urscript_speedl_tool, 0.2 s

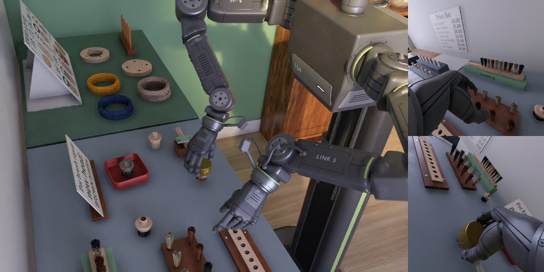R 42 788 893, 0 100 1, -59 1 -81, 58, tips 13 4 104, 17 75 106, 4 75 105, -11 75 102, -23 76 91. L 74 677 597, -52 84 16, 29 -1 96, 29, tips 13 -11 104, 13 -68 105, 5 -36 62, -9 -34 55, -18 -33 50. Base. Camera 1707, 3 60 80, 100 -6 0

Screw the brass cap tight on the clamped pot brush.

speedl(in_tool([0.000, -0.003, 0.001, -0.02, -0.01, -1.90]), a=5) # right
rq_move(70) # right
set_thumb([0.000, 0.000, 0.000]) # right
set_index([0.000, 0.000, 0.000]) # right
set_middle([0.000, 0.000, 0.000]) # right
set_ring([0.000, 0.000, 0.000]) # right
set_little([0.000, 0.000, 0.000]) # right
speedl(in_tool([0.001, 0.002, 0.000, 0.00, 0.00, 0.00]), a=5) # left
rq_move(164) # left
set_thumb([0.000, 0.000, 0.000]) # left
set_index([0.000, 0.000, 0.000]) # left
set_middle([0.000, 0.000, 0.000]) # left
set_ring([0.000, 0.000, 0.000]) # left
set_little([0.000, 0.000, 0.000]) # left
set_base([0.000, 0.000, 0.00])
